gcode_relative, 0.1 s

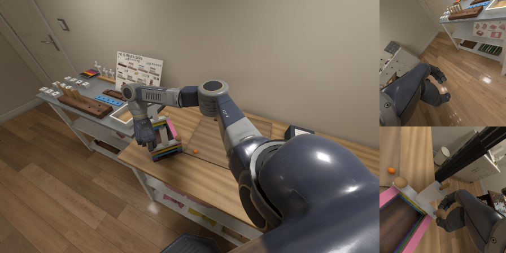R 521 -115 138, 15 11 -98, -98 11 -14, 21, tips 15 29 124, 24 64 126, 6 65 125, -10 42 56, -22 42 51. L 386 411 250, 0 0 -100, -99 -17 0, 32, tips 15 -23 124, 23 -70 125, 7 -70 125, -10 -40 66, -22 -39 59. Base. Head -34 46. Camera 100 -44 656, 57 -39 -72, -56 -83 0

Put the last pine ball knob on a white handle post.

T1 G91 G1 X-0.7 Y-0.5 Z0.2 A0.0 B0.0 C0.0 S6.5
T1 M100 (thumb) 1.0 -1.0 1.0
T1 M100 (index) -1.0 -0.5 0.2
T2 G91 G1 X0.0 Y0.0 Z0.0 A0.0 B0.0 C0.0 S32.2
